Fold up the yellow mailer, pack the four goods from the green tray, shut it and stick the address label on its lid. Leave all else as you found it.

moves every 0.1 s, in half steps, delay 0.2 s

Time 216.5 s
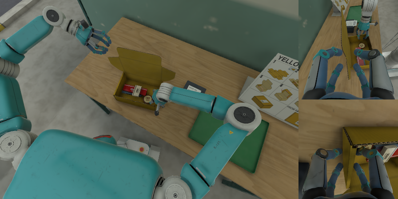C568 R504694328485596525451471582040t500473623i526500623m500526623r474500623e571621279 L444630366579559481513454412040t500526623i526500623m500473623r474500623e350611328

L535522496494496501500
L530520493e515502505
L526516491
L524514490
L513508494
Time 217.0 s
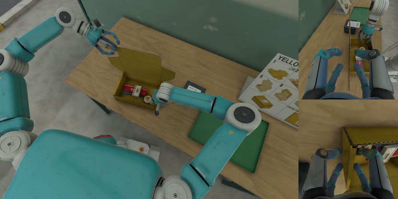C568 R504694328485596525451471582040t500473623i526500623m500526623r474500623e571621279 L453635368578559480520445419040t500526623i526500623m500473623r474500623e358612331

hold
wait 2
Rt500505500i495500500m500495500r505500500 Lt500495500i496500500m500504500r504500500
hold
Ri495500500m500495500r505500500 Lt500495500m500504500r504500500
Rt500505500i495500500m500495500r505500500 Lt500495500i496500500m500504500r504500500
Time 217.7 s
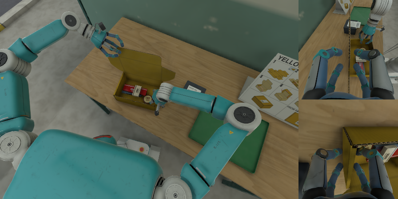C568 R504694328485596525451471582039t500474623i526500623m500526623r474500623e571621279 L457637367578559480520445419039t500526623i526500623m500474623r474500623e359613331

Rt500505500i495500500m500495500r505500500 Lt500495500i496500500m500504500r504500500
Ri495500500m500495500r505500500 Lt500495500m500504500r504500500
Rt500505500i495500500m500494500r505500500 Lt500495500i496500500m500505500r504500500
Rt500505500i495500500m500494500r505500500 Lt500495500i496500500m500505500r504500500
Ri495500500m500494500r506500500 Lt500495500i496500500m500505500r504500500
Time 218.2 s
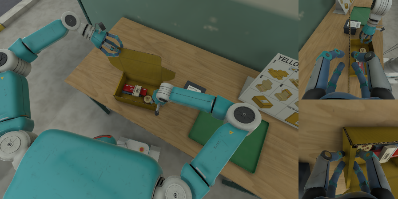C568 R504694328485596525451471582024t500482623i518500623m500518623r482500623e571621279 L457637367578559480520445419025t500517623i520500623m500480623r480500623e359613331

Rt500499500i494500500m500494500r500500499 Lt500495500i496500500m500505500r504500500
Rt500505497i492500496m500492496r508500496 Lt500495500i496500500m500505500r505500500
Rt500514492i481500488m500481488r520500488 Lt500495500i496500500m500505500r505500500
Rt500520488i474500481m500474480r529500481 Lt500494500i496500500m500505500r505500500
Rt500515492i480500487m500479486r524500486 Lt500494499i496500500m500505500r505500500
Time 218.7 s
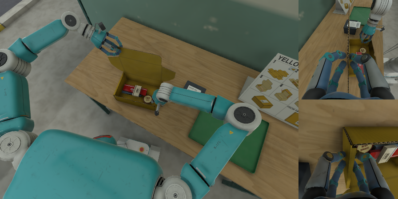C568 R504694328485596525451471582016t500484623i514500624m500513624r484500624e571621279 L457637367578559480520445419011t500511624i515500623m500486623r485500623e359613331

Rt500515491i478500485m500477484r527500483 Lt500500499i495500500m500500499r505500500
Rt500517490i476500483m500475482r529500480 Li500500499m500500499r505500500
Rt500519488i473500480m500472479r532500477 Lr506500500
Lt500494498i493500497m500507497r506500497
Rt500516490i476500483m499475482r529500480 Lt500486492i481500489m500519489r518500487
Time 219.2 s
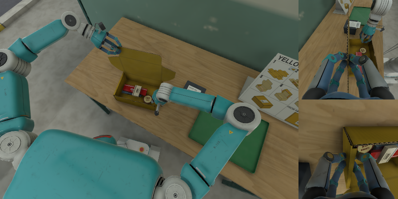C568 R504694328486596525451471582011t500487622i512500622m500511623r485500623e571621279 L457637367578559480520445419007t500509624i512500624m500488624r491500624e359613331

Rt500517489i474500481m499474480r530500478 Lt500479486i471500480m500529479r527500477
Rt500512493i481500488m499480487r524500486 L499496494509500498500t500478484i470500478m500530478r530500475
Rm499480487 L496498487523500494500i472500479m500528479r529500476
Rm499480487 L495498483532500490500r528500477
Rm499480486r524500485 L495500483536500490500
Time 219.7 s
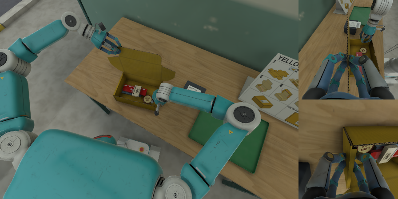C568 R504694328486596525451471582011t500487622i512500622m500512623r485500623e571621279 L457637367579559481520447417001t500506623i509500622m500491622r493500623e358613331

Rt500514492i478500485m499477484r527500483 L495500483536500490500
Rt500516490i475500482m499474481r529500479 L495502483537500488500
Rt500518489i473500480m499472479r532500477 L493504484539500489500
Rm498472479 L493506484538500491500
Rm498472479r531500478 L495508485538500491500i471500477m499527479e471494482
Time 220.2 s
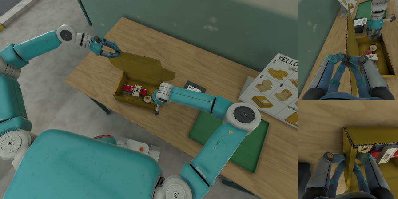C568 R504694328486596525451471582011t500488622i512500622m500512623r485500623e571621279 L456638363584554499516474405001t500505622i509500622m500492622r493500623e348613327

Rm498472479 L494508487538500491500
Rm498472479 L496510489538500491500
Rm498472479 L496512491538500491500
Rm498472479 L496512491534500490500m499527479
Rm498472479 L496510491530500493500m499527479
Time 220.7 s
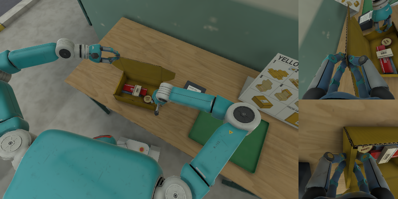C568 R504694328486596525451471583010t500488622i512500622m500512623r485500623e571621279 L455640359589543516515506401000t500505622i509500622m500492622r493500623e340613323

Rm498472479 L498510491525500495500t499480485m499527479
Rm498472479 L499512492525502495500t499480485m498527479r528500478
Rm498472479 L498516491532502492500t499480485m498527479
Rt499517489m497472478 L497518493536500490500t499480485m498527479
Rt499517489m497472478 L499518496536498490500t499480485m498527479
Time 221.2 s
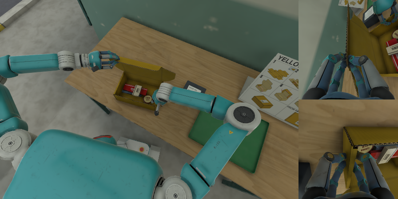C568 R504694328486596525452471583010t500488622i512500622m500512623r485500623e571621279 L454643357592530526516531406000t500505622i509500622m500492622r493500623e337614321

Rt499517489m497472478 L498518498536498490500t499480485m498527479
Rt499517490m497472479 L498520498538498491500t499480485m498527479r527501478
Rt499517490m497472479 L500520500538498491500t499480485i471501477m498527479r527501478
Rt499517489m497472478r531500477 L500520500536498490500t499480485m498527479r527501478
Rt499517489m497472478 L500522502536498490500t499480485m498527479r527501478
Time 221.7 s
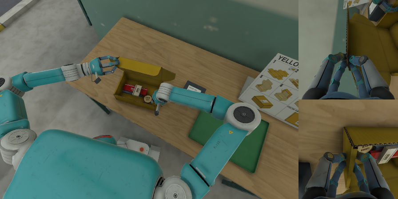C568 R504694328486596525452471583010t500488622i512500622m500512623r485500623e571621279 L454647356594511533521559422000t500506622i509500622m500492622r493500623e334642318

Rt499517489m497472478 L502522502536498490500t499480485m498527479r527501478
Rt499517489m497472478 L501522504536498490500t499479485i471501476m497527479
Rt499517490m497472479 L503522505536500490500t499479485i471501477m497527479r527501479
Rt499517490m497472479 L503520507536498490500t499479485i471501476m497527479r527501478
Rt499517490m496472479 L503520507536498490500t499479485i471501477m497527480r527501479
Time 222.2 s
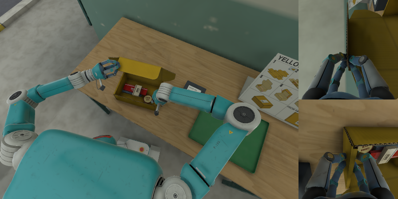C568 R504694328486596525452471583010t500488622i512500622m500512622r485500623e571621279 L454651356594490533528579446001t500506622i509500622m500492622r493500623e337663312

Rt499517490m496472479 L504520509534498490500t499479485i471501476m497527479r527501479
Rt499517490m496472479 L504520511534498490500t499479485i471501476m497527479r527501479
Rt499517490m496472479 L504518511536498490500t499479484i471501476m497527479r527501478e537544485
Rt499517489m496472478 L504518513536498492500t499479484i471501476m497527479r527501478e539540487
Rt499517489m496472478 L506518513534498492500t499479484i471501476m497527479r527501479e542534493
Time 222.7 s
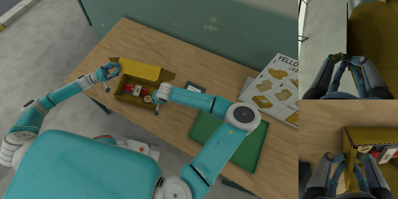C568 R504694328486596525452471583010t500488622i512500622m500512623r485500623e571621279 L454655357592470526537590475001t500506623i509500622m500492622r493500623e343677306

Rt499517489m496472478 L506516513534498490500t499479484i471501476m497527479r527501479
Rt499517489m496472478 L505516515534500490500t499479485i471501477m497527480r527501479
Rt499517489m496472478 L505516517536498490500t499479484i471501476m497527479r527501479
Rt499517489m496472478 L505512515528498493500t499479484i471501476m496527479r527501478
Rt499517490m496472479r532500477 L502508509513498496500t499479484i471501476m496527479r527501479
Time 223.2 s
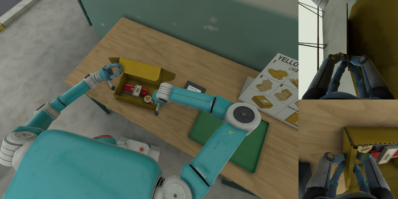C568 R504694328486596525452471583010t500488622i512500622m500512622r485500623e571621279 L455658360588454513545589505001t500506622i509500622m500492622r493500623e354685305

Rt499516490m496472479 Lt498479485i471501477m496527480r526501480
Rt499516489m496472478 Lt498479485i471501477m496527480r526501480
Rt499517489m496472478 Lt498479484i471501476m496527479r526501480
R498496502t499516490i474500481m496472479 L501504506t498479484i471501476m496527479r526501479
R499496506t499516490m496472478r532500476 L502504513t498479484i471501476m496527479r526501480 B497500500
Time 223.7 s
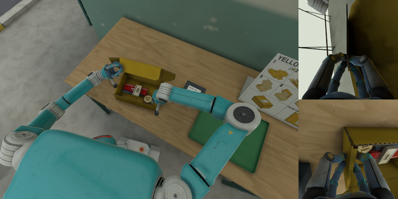C568 R504694328486596525452471583010t500488622i512500622m500512623r485500623e571621279 L455659361587450507548586517001t500506623i509500622m500492622r493500623e358686306

R500496512t499516490m496472478 L503504519t498479484i471501476m496527479r526501480 B494500499
R501496516t499516490m496472478 L502504521t498479484i471501476m496527479r527501478 B491500498
R502496523t499516490m496472478 L504504525t498479484i471501477m496527480r526501480 B489500497
R502496525t499516490m495472478 L505504529t498479484i471501476m496527479r527501479 B487500496
R504496525t499516490m495472478 L506504532t498479484i471501476m496527479r526502480 B486500496
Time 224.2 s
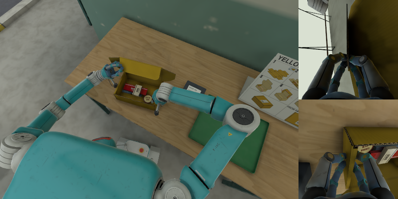C568 R504694328487596525452471583010t500488622i512500622m500512622r485500623e570622277 L455659361587450506548586517001t500506623i509500622m500492622r493500623e359685305

R504496523t499516490m495472478 L507504528t498479484i471501476m496527479r527501479 B487500496
R504496521t499516490m495472478 L505502525t498479484i471501477m496527480r526502480 B488500496
R503496519t499516490m495472478 L504502523t498479484i471501477m496527480r526502480 B490500496
R500496512t499516490m495472478 L503504517500496500500t498479484i471501477m496526480r526502481 B492500497
R499496508t499516490m495472478 L500504510t498479484i471501477m496526480r525502481
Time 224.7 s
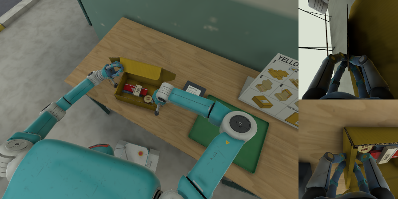C568 R504694328486596525452471583010t500488622i512500622m500512622r485500623e567623271 L456659361587450506548586517001t500506623i509500622m500492622r493500623e362682303

R495496503500496502500t499516490m495472478 L497502506t498479484i471502477m495526480r526502481
Rt499516490m495472478 L497504506498496500500t498479484i471502477m495526480r525502481
R496496501t499516490m495472478 Lt498478484i471502477m495526480r526502480
Rt499516490m495472478 L497502504t498478484i471502477m495526480r527502480
R496496501t499516490m495472478 Lt498478484i471502477m495526480r526502480
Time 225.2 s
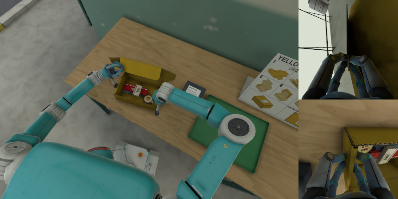C568 R505694327486596525452472583010t500488622i512500622m500511622r485500623e565623270 L456659361587450506548586517001t500506623i509500622m500492622r493500623e363682303

Rt499516490m495472478 Lt498478484i471502477m495526480r525502481
Rt499516491i475500482m495472479 Lt498478484i471502477m495526480r525502481
Rt499516491m495472479 L499502504498496500500t498478484i471502477m495526480r525502481
Rt499516490m495472478 Lt498478484i471502477m495526480r525502481
Rt498516490m495472478 Lt498478484i471502477m495526480r525502481
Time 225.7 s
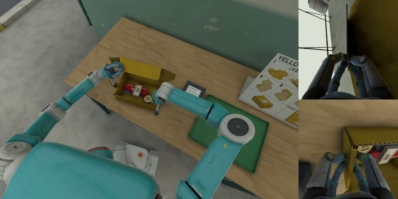C568 R504694328487596525452472583010t500488622i512500622m500511622r485500623e565623270 L455659361587450506548586517001t500506623i509500622m500492622r493500623e363682303

R500498500500500500500t498516490m495472478 L499496496494500501500t498478483i471502476m495526480r525502481
Rt498516490m495472478 L496496489479498506500t498478483i471502476m495526480r525502481
Rt498516490m495472478 L496494487466496508500t498478484i471502477m495526481r525502482
R498496498t498516490m494472478 L496492487464496510500t498478484i472502477m495526481r526502481
Rt498516490m494472478 L496490489463496512500t498478484i472502477m495526481r526502481
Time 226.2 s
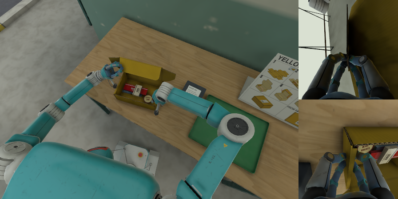C568 R504694328487596525452472583010t500488622i512500622m500511622r485500623e565623270 L455659360588453509546588511001t500506623i509500622m500492622r493500623e360682302

Rt498516490m494472478r532500475 L496488491461498511500t498478483i472502477m495526480r527502479
Rt498516490m494472478 L498486491461498511500t498478483i472502477m495526480r526502480
Rt498516490m494472478 L498484491461498511500t498478483i472502477m494526480r526502480
Rt498516490m494472478 L497484493461498511500t498478483i472502477m494526480r526502480
Rt498516490m494472478 L497482495461498511500t498478483i472502477m494526480r526502480
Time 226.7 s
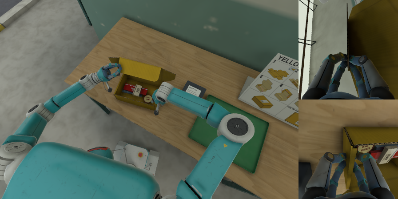C568 R504694328487596525452472583010t500488622i512500622m500511622r485500623e565623270 L454656357591467524538591481001t500506623i509500622m500492622r493500623e348677301

Rt498516490m494472478 L497482495463498512500t498478483i472502477m494526480r527502479
Rt498516490m494472478 L497482495463500512500t498478483i472502477m494526480r526502479
Rt498516490m494472478 L498480498464500510500t498478483i472502477m494526480r526502480
Rt498516490m494472478 L498480498464498510500t498478483i472502477m494526480r526502480
Rt498516490m494472478 L498482498470498509500t498478483i472502477m494526480r526502480
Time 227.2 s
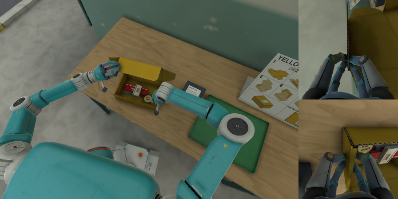C568 R504694328487596525452472583010t500488622i512500622m500511622r485500623e565623270 L454652356594487533529582451001t500506623i509500622m500492622r493500623e339663306

Rt498516490i476500483m494472478 L498490498485500505500t498478483i472502478m494526480r526502480
Rt498516490m494472478 Lt498478483i472502477m494526480r526502480
Rt498516490m494472478 Lt498478483i472502478m494526480r526502481
Rt498516490m494472478 L498498500t498478483i472502478m494526481r526502481
Rt499509495i486500492m498483490r520500488 Lt499487492i483501490m498515491r515501491
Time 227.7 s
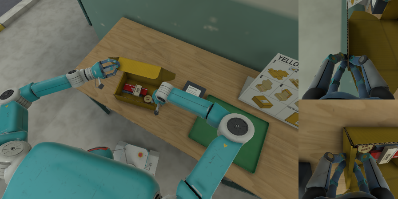C568 R504694328487596525452472583010t500488622i512500622m500511622r485500623e565623270 L454650355594499534525572435001t500506623i509500622m500492622r493500623e337651309

Rt500501499i498500499m500498499r502500499 Lt500499499i498500499m500502499r502500499
Rt500499500i501500500m500501500r499500500 Lt500501500i501500500m500499500r499500500
Rt500498500i502500500m500502500r497500500 Lt500502500i503500500m500498500r498500500
Rt500497500i503500500m500503500r496500500 Lt500503499i503500499m500497499r497500499
Rt500493500i508500500m500509500r493500500 Lt500508499i507500499m500493499r492500499
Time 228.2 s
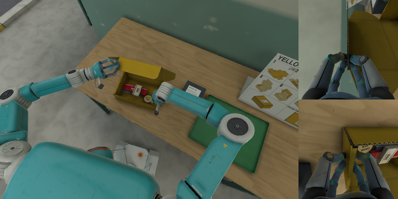C568 R504694328487596525452472583014t500486622i513500623m500513623r484500623e565623270 L453650356594499534525572435004t500508623i510500623m500490623r492500624e336651309

Rt500488500i513500500m500514500r490500500 Lt500516499i518500500m500482500r481500499
Rm500512500r493500500 Lt500516500m500482500r484500500
Rt500495500i506500500m500506500 Lt500511501i511500501m500489501r489500501
Rt500499501 Lt500504501i502500501m500498501
hold
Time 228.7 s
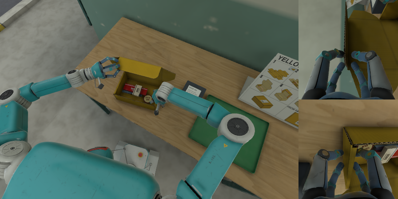C568 R504694328486596525452472583036t500475622i524500623m500524623r475500623e565623270 L453650356594499535525572435032t500522622i524500622m500477622r478500622e336651309

hold
R501486496 L493496495
R501460492 L474496487
R506440489502500500500 L459496482
R508436487503498505500 L454498485500502502500
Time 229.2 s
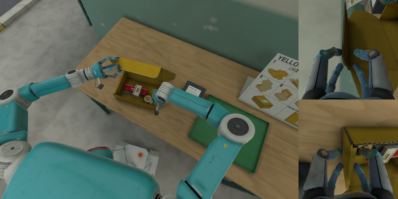C568 R504693328486596525452472583039t500474623i526500623m500526623r474500623e565623270 L453650356594499534525572435038t500526623i526500623m500474623r474500623e336651309

R518444489506496509500 L456498494501508506500
R527452495514492515500 L458498505504512511500
R533460498516488521500 L461496515507518516500
R537464499520488526500 L463498526507522520500
R541466499521488528500 L464498532506524521500
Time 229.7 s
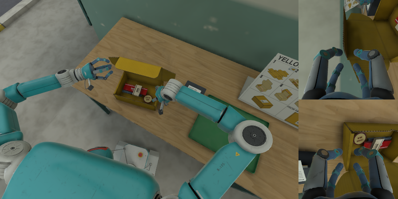C568 R508679326479593530452464580039t500474623i526500623m500526623r474500623e572617262 L441650354595503530518574435038t500526623i526500623m500474623r474500623e326641304

R541468499521486528500 L464498532508524524500
R540468501522486526500 L464498532508524524500
R540468501522486526500 L466498532508524524500
R540468501522486526500 L468498533508524524500
R540470501521488528500 L468498531508524524500
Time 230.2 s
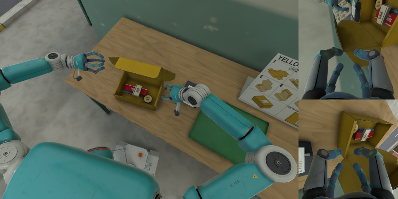C568 R518670326453578542455438564039t500474623i526500623m500526623r474500623e584620244 L432651361597520509489579440038t500526623i526500623m500474623r474500623e330619308

R540470501521488528500e515532460 L468498531506524523500
R540470501522486526500 L472500531506524523500
R535468507518488526500 L492504531498520520500
R528472513508490524500 L529510528485512516500
R520480524494492519500 L543516520482504511500
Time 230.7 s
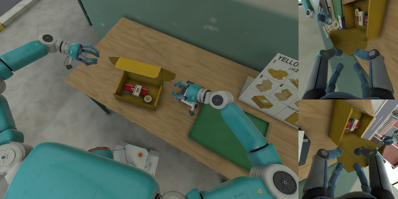C568 R529661327430554548467417545039t500474623i526500623m500526623r474500623e589629233 L423652370590541489459577451038t500526623i526500623m500474623r474500623e340615314

R510484536483496515500 L526508511
R501484541473498513500 L506500503498500500500
R496486544468500510500
R497490548464500510500e462484572
R499492551464500510500e453488577
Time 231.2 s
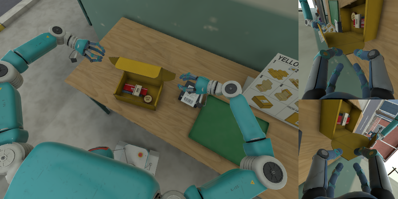C568 R533656335419544540480416551039t500474623i526500623m500526623r474500623e585635242 L429655375586547480450568447038t500526623i526500623m500474623r474500623e353617320

R497492538472500507500e459498559 L498496498
R497496516485500503500
R502496502
hold
hold
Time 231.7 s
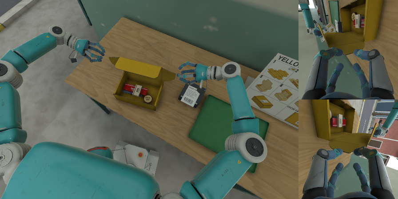C568 R533655345416547527486432572039t500474623i526500623m500526623r474500623e576633258 L429655375586547480450568447038t500526623i526500623m500474623r474500623e353616320

R475510504504504499500 L523508498502502500500
R451524509506506499500 L547518497504504501500
R453526512504504499500 L546520494
R466518510 L532514494
R479508504 L524510492500500498500
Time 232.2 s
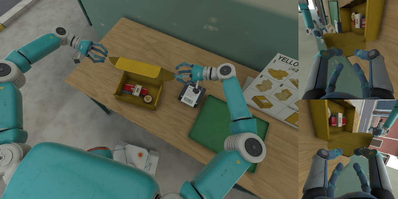C568 R528657346417547530487430571039t500474623i526500623m500526623r474500623e575635258 L434657374586547479449569448038t500526623i526500623m500474623r474500623e356617322

L522508492
L515506495
R498496498
hold
hold
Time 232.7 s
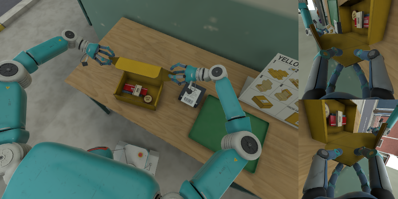C568 R523661348417547531487430570039t500474623i526500623m500526623r474500623e574636259 L441661373586547479450569449038t500526623i526500623m500474623r474500623e359619323

L498496498
hold
Rt500506500i496500500m500495500r505500500 Lt500495500i495500500m500505500r505500500
hold
Rt500506500i496500500 Lt500495500i495500500m500506500r506500500
Rt500506500i495500500m500495500r505500500 Lt500495500i495500500m500506500r506500500
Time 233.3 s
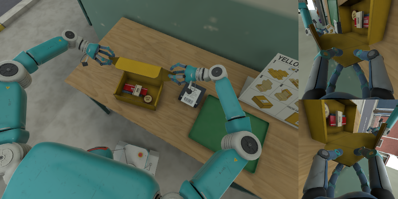C568 R523660348417547531487430570034t500476623i525500623m500524623r476500623e574636259 L441661373586547479450569449034t500524623i524500623m500476623r476500623e359619323

Rt500506500m500495500r505500500 Lt500495500i495500500m500506500r506500500
Rt500506500i495500500m500495500r505500500 Lt500495500i495500500m500506500r506500500
Rt500506500i495500500m500495500r505500500 Lt500495500i495500500m500506500r506500500
Rt500506500i495500500m500495500r505500500 Lt500495500i495500500m500506500r506500500
Rt500506500i495500500m500495500r505500500 Lt500495500i495500500m500506500r506500500
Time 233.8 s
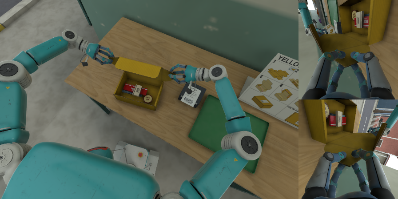C568 R523660348417547531487430570019t500486624i519500623m500518623r483500623e574636259 L441661373586547479450569449019t500516623i517500623m500484624r484500624e359619323

Rt500506500i495500500m500495500r505500500 Lt500495500i494500500m500507500r506500500
Rt500506499i495500500m500495500r505500500 Lt500495500i494500500m500502499r507500499
Rt500501499i495500500m500494500r506500500 Lt500495500i494500500r507500499
Ri495500500m500499500r501500500 Lt500500499i494500500r502500499
Ri495500500m500500499r500500499 Lt500496497i494500496m500508496r507500496
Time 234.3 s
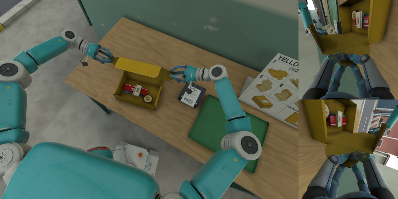C568 R523660348417547531487430570007t500492624i512500623m500512624r488500624e574636259 L440661373586547479450569449007t500510624i510500624m500489624r491500624e359619323

Ri494500500 Lt500491494i488500492m500516492r515500491
Rt500504498i496500498m500494497r507500497 Lt500486492i482500487m500522488r522500486
Rt500509495i489500493m500485493r515500493 Lt500486492i481500487r522500486
Rt500513492i483500487m500479488r521500488 Lr521500486
Rt500514491i481500486m500479487r521500487
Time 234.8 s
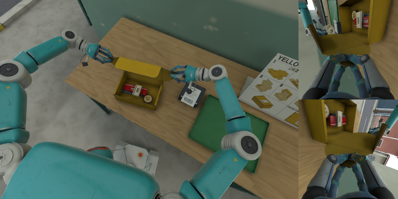C568 R523660348417547531487430570006t500491623i508500624m500511623r489500623e574636259 L441661373586547479450569449003t500508623i508500623m500492623r493500623e359619323

Rm500481488r519500488e496524501
Ri482500488e491540502
Rt500513492e489544502
Re487540504
Re483542505
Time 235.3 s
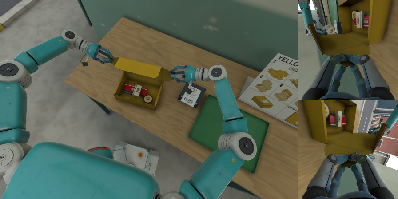C568 R523660348417547531487430570002t500493622i507500622m500509623r492500623e573641260 L441661373586547479450569449002t500508623i508500623m500492623r493500623e359619323

Re479544506
Re476542508
Re474540509
R502496498e472538511
Re467536512
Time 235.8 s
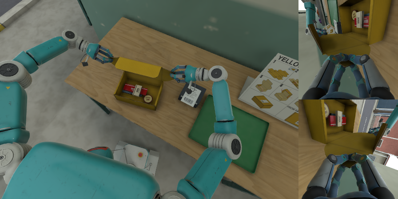C568 R523660348417547531487430570002t500493622i507500622m500509623r492500623e568652261 L441661373586547479450569449002t500508623i508500623m500492623r493500623e359619323

R501498494500506500500e473538505 L497496495500496500500
R497500485500520502500 L494498487500482498500
R492500476501530504500 L494500477498468498500
R489500472501536504500 L495500471499464496500
R486500475501536504500 L499500471499464496500
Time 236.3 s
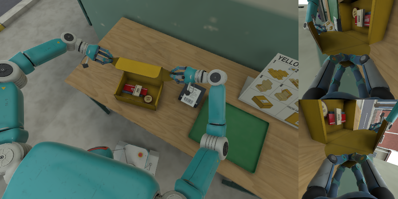C568 R522661347420546539495430571002t500493622i507500623m500509623r492500623e562663261 L440661372588546487455570444002t500508623i508500623m500492623r493500623e355618322

R482500476501536504500 L502500470499462496500
R480500478501536504500 L505500470499462496500
R475502479501536504500 L510500469499464496500
R473502483501536506500 L514500470499466496500
R470502484501534506500 L518500471499466496500
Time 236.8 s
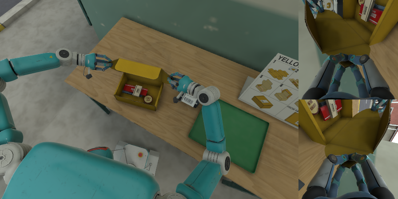C568 R519661342437543565521429567002t500493622i507500622m500508623r492500623e566674247 L440661366589543518480570432002t500508622i508500623m500492623r492500623e340613314

R468502486501534504500 L521500473499464496500
R465502490501534504500 L523500474499464496500
R463504491501534504500 L525500472501466496500
R463504493503534505500i481499487m500481489r518499489 L527500473501468494500
R461506493506532503500 L529500473503468494500
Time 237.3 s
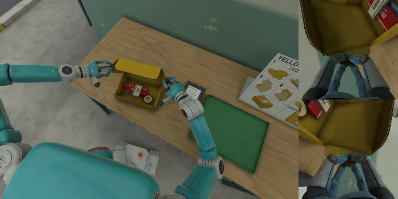C568 R514662338462540584546429554003t500493623i507500622m500509623r492500623e562682242 L442662360578540548507570429003t500508623i508500623m500492623r493500623e338609312

R460506495506532503500 L531502473505468495500
R460506499506532503500 L535502476505468493500e559520533
R459506501506532503500 L535500478503470492500
R461506501508528501500 L535502478505474493500
R464510495510520500500i480499487r517499490 L527506474511482494500
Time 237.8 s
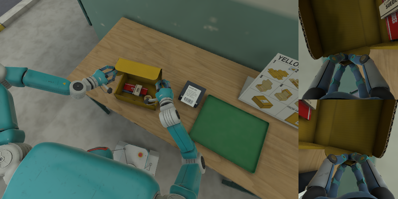C568 R508663337492534594564429531004t500492623i508500623m500509623r492500623e546692244 L447663356559535573535571438004t500509623i508500623m500491623r493500623e348612318

R469516490513510496500 L520512471515490495500
R474520485516502493500 L514516470517498495500i481501487m499520487r519501487e524554511
R479524482518496491500 L509520471521504496500e509560506
R479526482518494489500 L507522473523506498500e510560502
R481528482516494489500 L507524475522508500500e506548501
